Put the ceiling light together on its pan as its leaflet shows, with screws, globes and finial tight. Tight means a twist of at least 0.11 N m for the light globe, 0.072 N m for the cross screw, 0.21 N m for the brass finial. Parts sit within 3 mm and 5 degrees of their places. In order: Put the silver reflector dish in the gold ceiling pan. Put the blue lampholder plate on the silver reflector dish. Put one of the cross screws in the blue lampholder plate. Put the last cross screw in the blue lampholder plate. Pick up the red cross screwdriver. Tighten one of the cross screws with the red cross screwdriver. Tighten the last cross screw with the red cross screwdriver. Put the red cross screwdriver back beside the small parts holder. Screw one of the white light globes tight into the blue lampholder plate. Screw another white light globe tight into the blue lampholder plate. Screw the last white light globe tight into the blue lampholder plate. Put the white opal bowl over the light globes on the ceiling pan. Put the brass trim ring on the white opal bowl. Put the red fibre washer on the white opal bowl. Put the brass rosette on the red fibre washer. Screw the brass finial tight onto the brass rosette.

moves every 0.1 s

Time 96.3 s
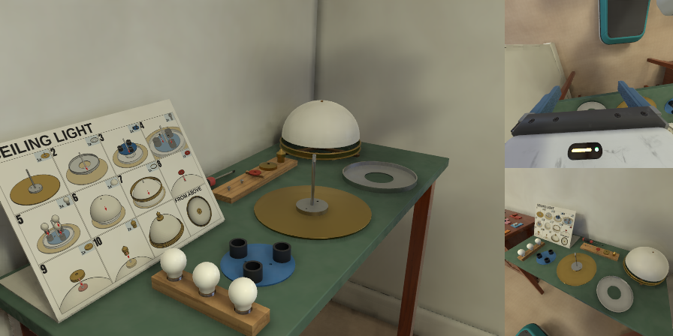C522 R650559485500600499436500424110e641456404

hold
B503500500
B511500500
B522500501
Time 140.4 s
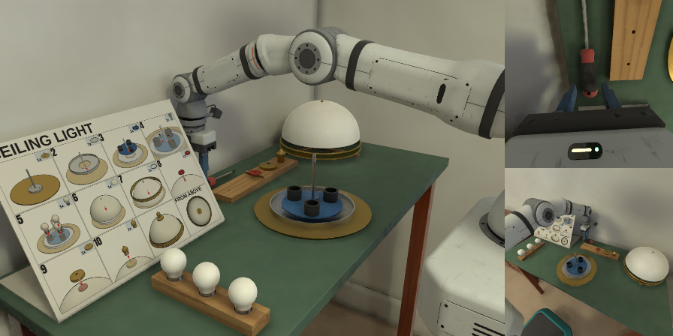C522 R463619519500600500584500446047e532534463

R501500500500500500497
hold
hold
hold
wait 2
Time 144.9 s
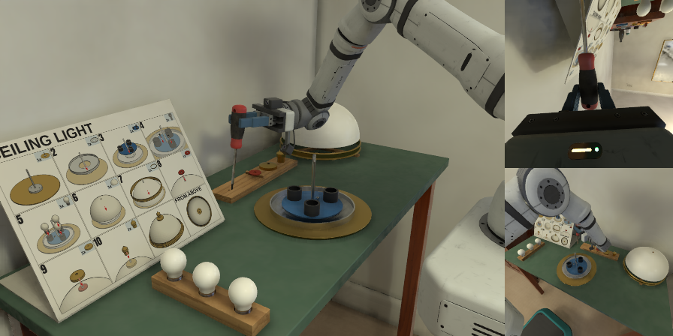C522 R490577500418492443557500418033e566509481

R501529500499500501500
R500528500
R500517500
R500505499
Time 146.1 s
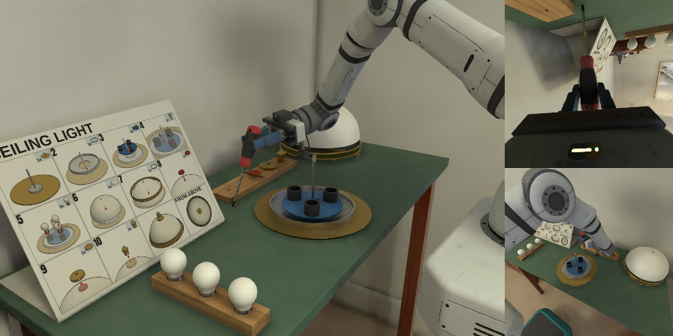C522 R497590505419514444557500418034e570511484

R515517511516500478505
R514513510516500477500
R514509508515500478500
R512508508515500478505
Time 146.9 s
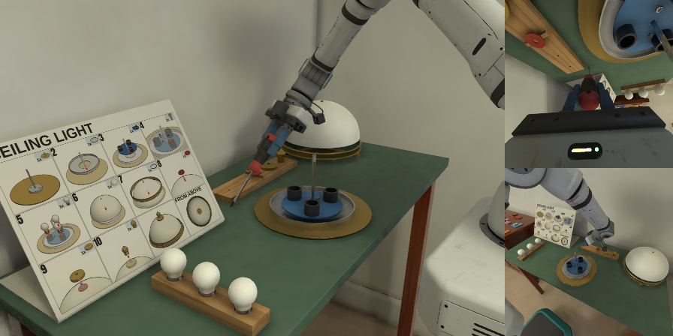C522 R507599512446575462557500418032e571493473

R501502500502500498500
hold
R499500499
hold
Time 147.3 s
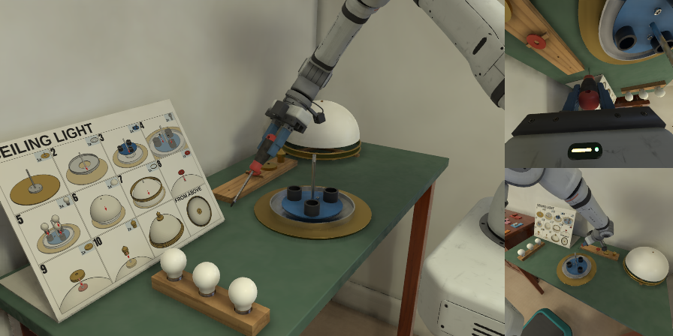C522 R508599512447577463557500418032e571493473

hold
hold
hold
R503483499501503498490
R509465496502508494500
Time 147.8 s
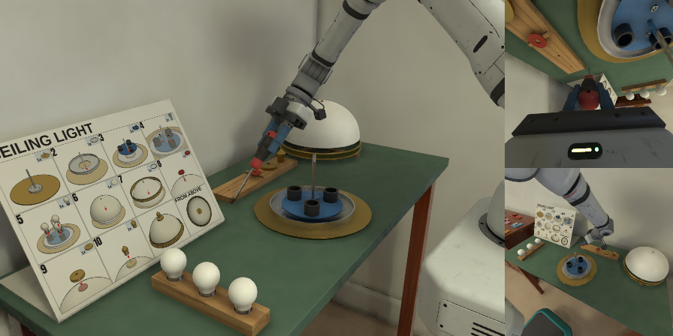C522 R508595512448578466554500416031e572491471

R522459490506518487500
R533466486509526480500
R539471484508530476500
R540474483506531475500
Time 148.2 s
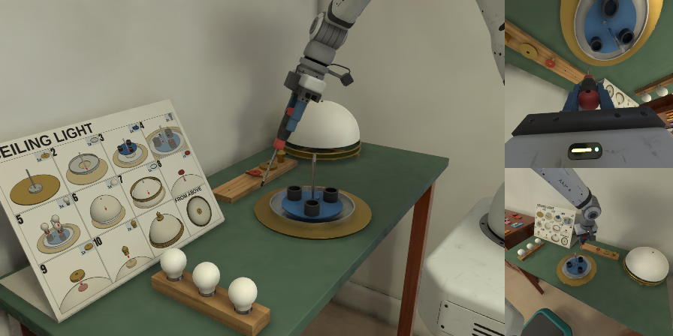C522 R520582507462592490524499403031e580470451

R541477482503531475500
R541479480499531474500
R534489483497525478500
R520505491498515487500
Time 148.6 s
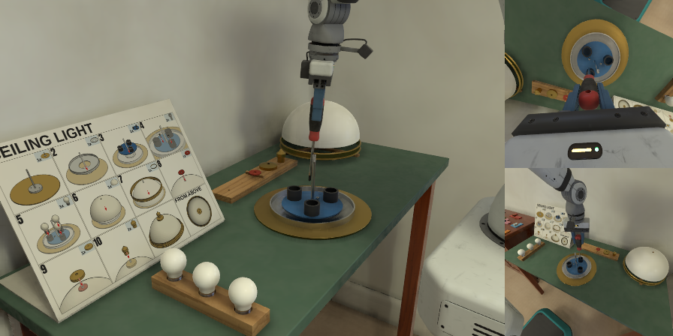C522 R538574499497600501479500402031e584462437

R509513496499507494500
hold
hold
R500500500
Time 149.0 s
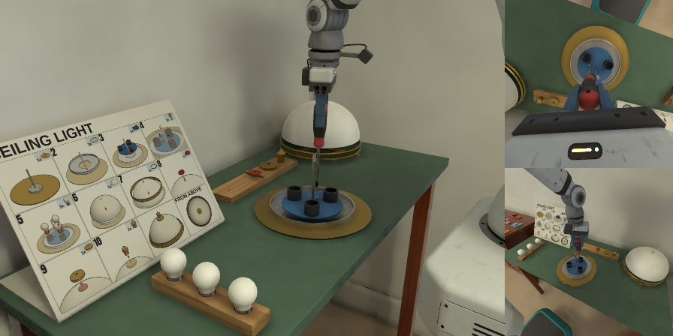C522 R539577498500600500475500403031e583463438

hold
R500500500
hold
hold
hold
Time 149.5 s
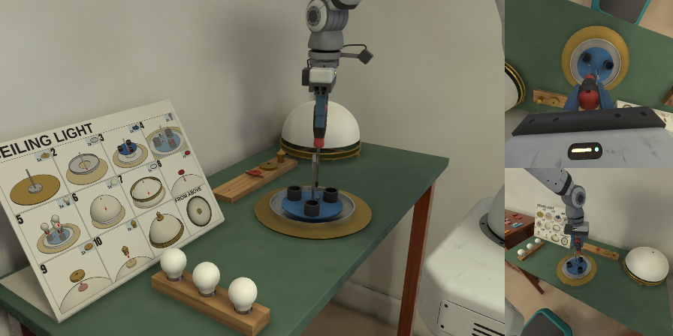C522 R539578498500600500475500403031e582463438

hold
R501499499500481500500
R501499499500461500500
R501499499500454500500
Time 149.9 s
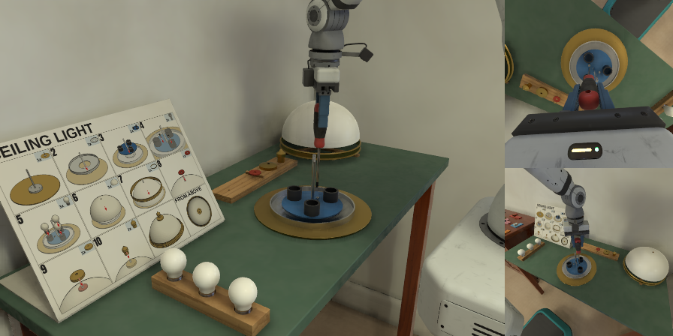C522 R539577498500600500512500401031e583463438

R501500500500454500500
R501500500501453500500
R500499500501453500500
R500499499501453500500
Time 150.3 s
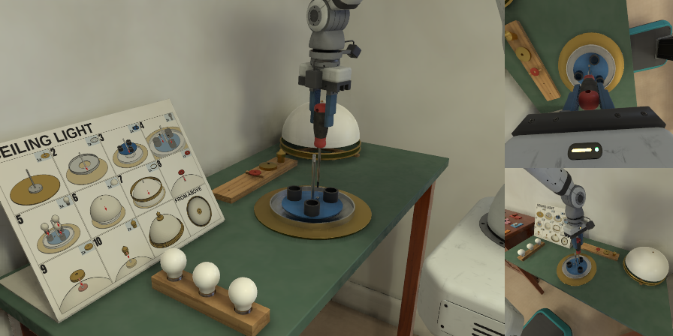C522 R539577498500600500573500431031e583463438

R500500500500454499500
R500500500500454499500
R500500500500457500500
R500499500500472501500
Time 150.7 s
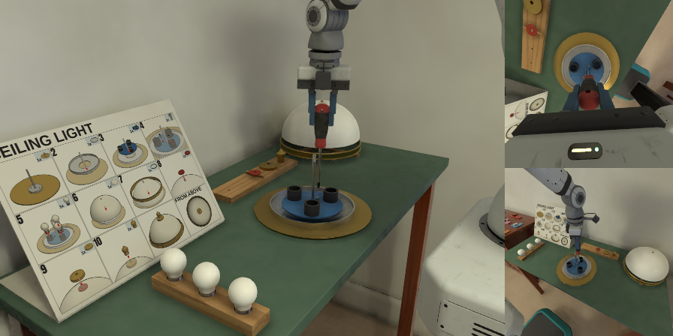C522 R539578498500600500599500483031e583463438

hold
hold
hold
hold
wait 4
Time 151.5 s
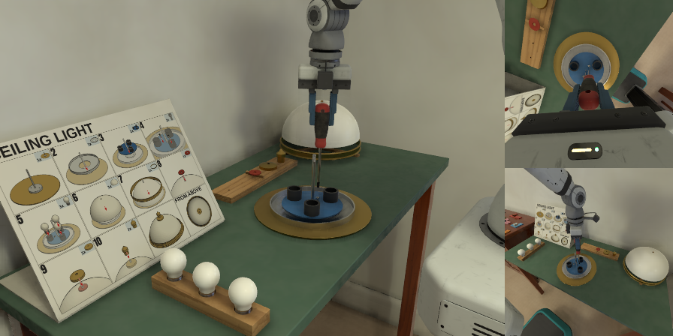C522 R539577498500600500600500492031e583463438

R500506500501500499500
R499513500
R499515499
R500512500
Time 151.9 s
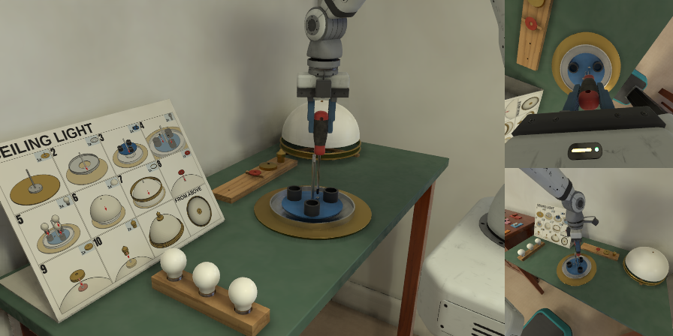C522 R539582498501600500600499492031e581464440

R501509500
R500507500500504500500
R500505500500523500500
R501504500500545500500
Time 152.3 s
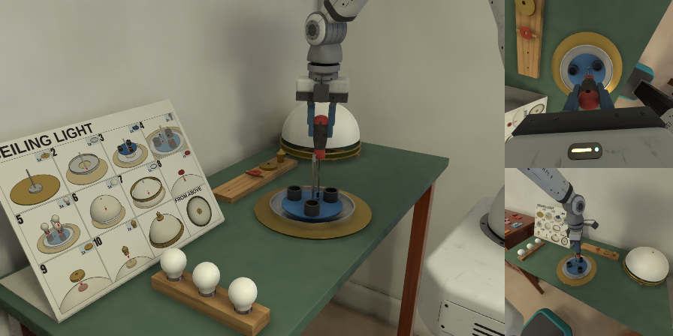C522 R539584498501600500595499470031e580465441

R501505500500556500500
R501505500500558500500
R501505500500558500500
R501505500500558500500
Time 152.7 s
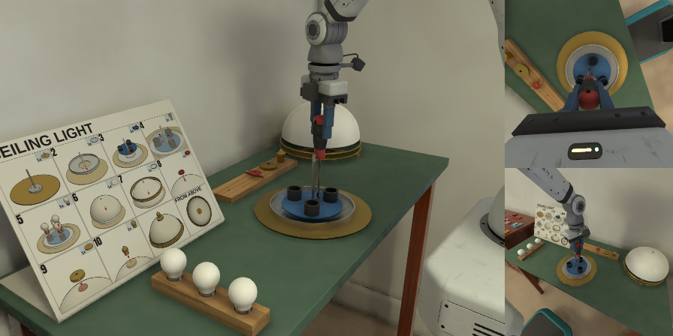C522 R540584498501600500540500408031e580465441

R501505499500558500500
R500504499500558500500
R500504499499558500500
R500504500499558501500
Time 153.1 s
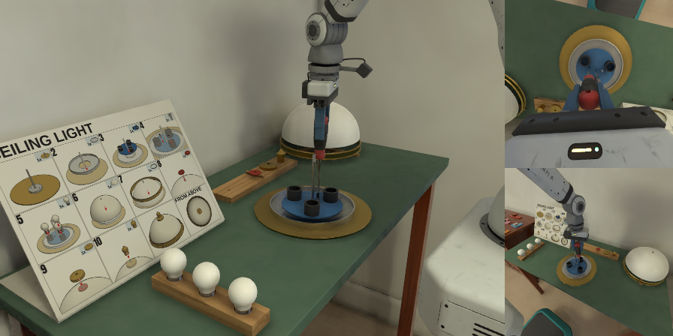C522 R540584498501600500457500410031e580465441

R500504499500558501500
R499504499500558500500
R499504500499558500500
R499504500499558501500
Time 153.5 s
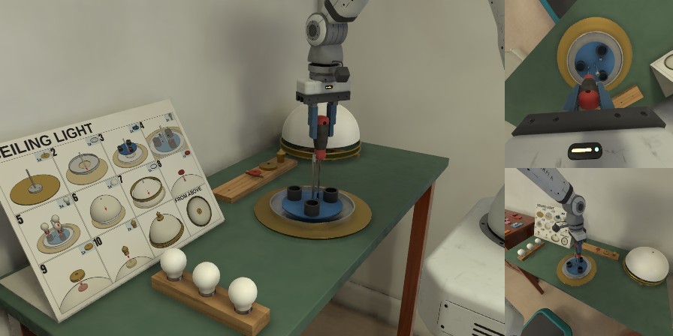C522 R540584497500600499403500474031e580465441

R500504499500558501500
R499504499500558501500
R499504500500558501500
R499504501500558501500
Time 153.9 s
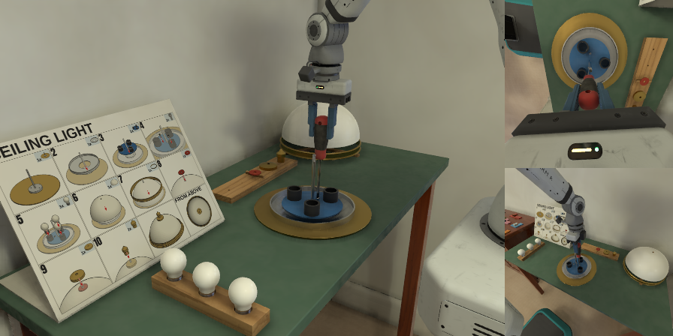C522 R539585497500600500417500556031e580465441

R499504501500558501500
R499504501500558501500
R499504501500558500500
R499504501500558500500
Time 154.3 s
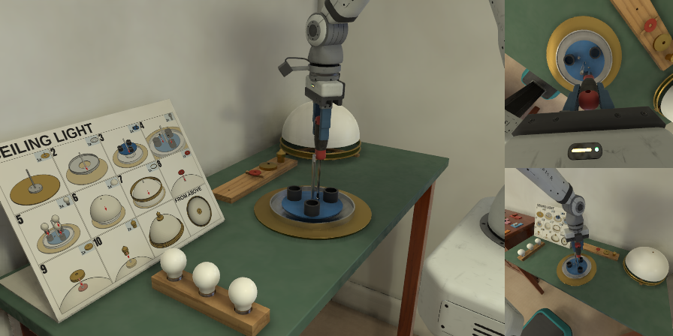C522 R539585497500600500478500597031e580465441

R499504501500558500500
R500503501501554501500
R500498500501535500500
R500494500501510500500
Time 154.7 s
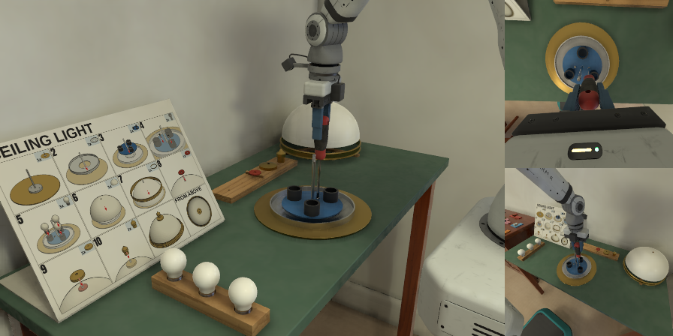C522 R539584498500600501548499588031e580465441

R500493500500480500500
R500496499500458500500
R500499500500449500500
R500500500500448500500
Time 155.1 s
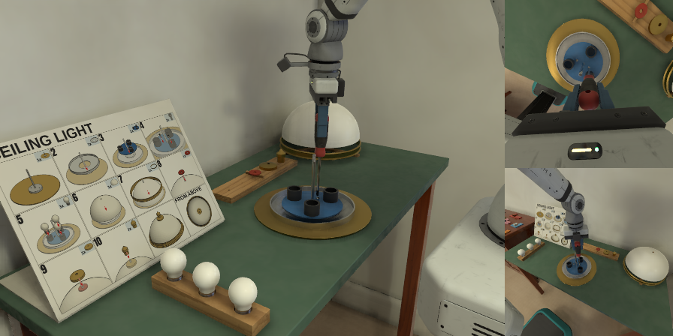C522 R539583497500600500490500599031e581464440

R501500500500448500500
R501500499500447500500
R501500499500447500500
R501500500500447500500
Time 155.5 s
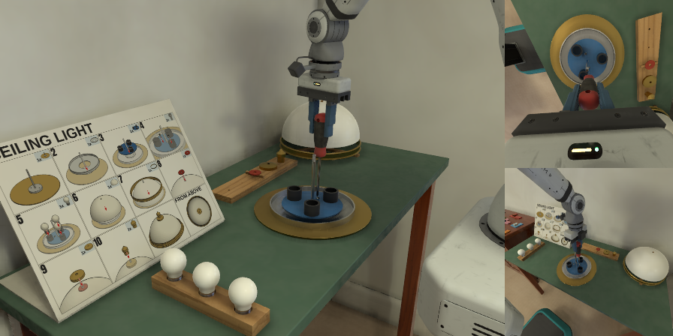C522 R539583497499600500422500563031e581464440

R501500500500447500500
R500500500501447500500
R500500500501447500500
R501500500500447499500
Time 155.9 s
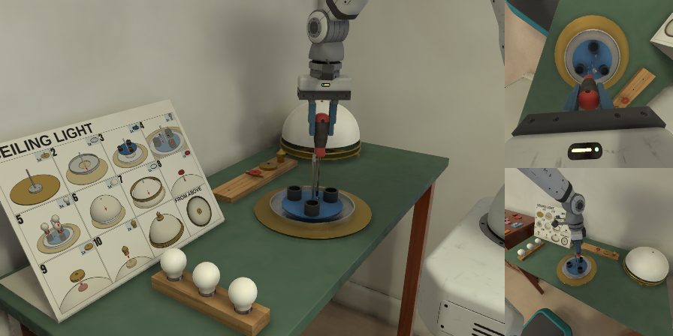C522 R539583497499600500401499489031e581464440

R501500501500447499500
R500500501500447500500
R500500500500447500500
R501500500501447500500
